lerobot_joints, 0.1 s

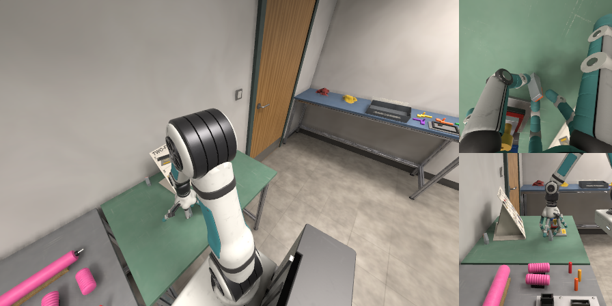R joints 16 11 136 0 31 23, 417 -103 53, 4 -1 -100, 77 -64 3, 39, tips 0 -28 147, 113 -36 129, 16 22 147, -16 22 147, -113 -37 129. Torso joints 673. Base. Camera -7 117 771, 47 -63 -63, -80 -60 0
{"j1.pos": 16.3, "j2.pos": 10.8, "j3.pos": 135.5, "j4.pos": 0.4, "j5.pos": 31.4, "j6.pos": 23.4, "grip.pos": 25, "thumb_x.pos": 0.0, "thumb_y.pos": -27.6, "thumb_z.pos": 146.6, "index_x.pos": 113.0, "index_y.pos": -36.3, "index_z.pos": 129.2, "middle_x.pos": 16.0, "middle_y.pos": 22.3, "middle_z.pos": 146.7, "ring_x.pos": -16.2, "ring_y.pos": 22.3, "ring_z.pos": 146.7, "little_x.pos": -112.5, "little_y.pos": -36.5, "little_z.pos": 129.0, "t1.pos": 672.5, "forward.pos": 0.0, "left.pos": 0.0, "turn_left.pos": 0.0}

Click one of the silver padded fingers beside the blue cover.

{"j1.pos": 16.3, "j2.pos": 15.3, "j3.pos": 134.1, "j4.pos": 0.2, "j5.pos": 30.6, "j6.pos": 23.6, "grip.pos": 25, "thumb_x.pos": 0.0, "thumb_y.pos": -27.7, "thumb_z.pos": 146.6, "index_x.pos": 112.9, "index_y.pos": -36.2, "index_z.pos": 129.3, "middle_x.pos": 15.4, "middle_y.pos": 21.5, "middle_z.pos": 146.7, "ring_x.pos": -16.6, "ring_y.pos": 21.8, "ring_z.pos": 146.7, "little_x.pos": -112.6, "little_y.pos": -36.4, "little_z.pos": 129.8, "t1.pos": 672.6, "forward.pos": 0.0, "left.pos": 0.0, "turn_left.pos": 0.0}
